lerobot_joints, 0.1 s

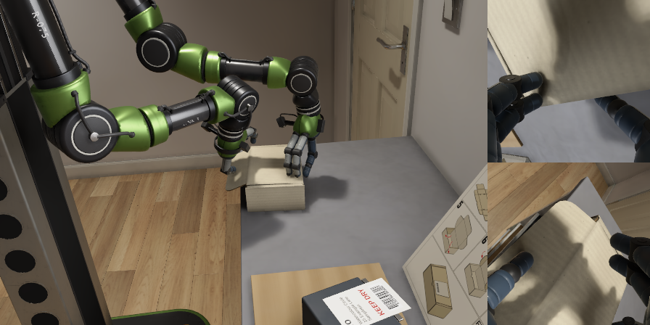R joints -35 0 88 18 -92 -21, 388 117 881, 18 70 -69, 58 49 65, 74, tips 0 -44 145, 12 48 147, -12 48 147. L joints -15 18 64 -9 -76 -112, 530 49 851, -28 -40 -88, 58 66 -48, 50, tips 0 34 146, 12 -33 146, -12 -33 146. Torso joints 764. Base. Camera 352 -941 1423, 4 88 -47, 99 -9 -9
{"right_j1.pos": -35.3, "right_j2.pos": -0.3, "right_j3.pos": 88.5, "right_j4.pos": 18.1, "right_j5.pos": -91.9, "right_j6.pos": -21.4, "right_grip.pos": 59, "right_thumb_x.pos": 0.0, "right_thumb_y.pos": -43.7, "right_thumb_z.pos": 144.9, "right_index_x.pos": 11.5, "right_index_y.pos": 47.6, "right_index_z.pos": 146.7, "right_middle_x.pos": -11.5, "right_middle_y.pos": 47.6, "right_middle_z.pos": 146.7, "left_j1.pos": -15.4, "left_j2.pos": 18.3, "left_j3.pos": 64.5, "left_j4.pos": -9.5, "left_j5.pos": -75.9, "left_j6.pos": -112.2, "left_grip.pos": 40, "left_thumb_x.pos": 0.0, "left_thumb_y.pos": 34.2, "left_thumb_z.pos": 145.8, "left_index_x.pos": 11.5, "left_index_y.pos": -33.3, "left_index_z.pos": 146.3, "left_middle_x.pos": -11.5, "left_middle_y.pos": -33.0, "left_middle_z.pos": 146.4, "t1.pos": 763.6, "forward.pos": 0.0, "left.pos": 0.0, "turn_left.pos": 0.0}

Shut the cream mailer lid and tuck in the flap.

{"right_j1.pos": -34.1, "right_j2.pos": 0.2, "right_j3.pos": 83.1, "right_j4.pos": 21.1, "right_j5.pos": -87.7, "right_j6.pos": -23.2, "right_grip.pos": 65, "right_thumb_x.pos": 0.0, "right_thumb_y.pos": -51.7, "right_thumb_z.pos": 145.9, "right_index_x.pos": 11.5, "right_index_y.pos": 48.0, "right_index_z.pos": 146.7, "right_middle_x.pos": -11.5, "right_middle_y.pos": 47.9, "right_middle_z.pos": 146.7, "left_j1.pos": -15.4, "left_j2.pos": 18.3, "left_j3.pos": 64.2, "left_j4.pos": -9.4, "left_j5.pos": -75.7, "left_j6.pos": -112.2, "left_grip.pos": 40, "left_thumb_x.pos": 0.0, "left_thumb_y.pos": 34.2, "left_thumb_z.pos": 145.7, "left_index_x.pos": 11.5, "left_index_y.pos": -32.6, "left_index_z.pos": 147.0, "left_middle_x.pos": -11.5, "left_middle_y.pos": -33.1, "left_middle_z.pos": 146.3, "t1.pos": 763.0, "forward.pos": -0.1, "left.pos": 0.0, "turn_left.pos": 0.0}
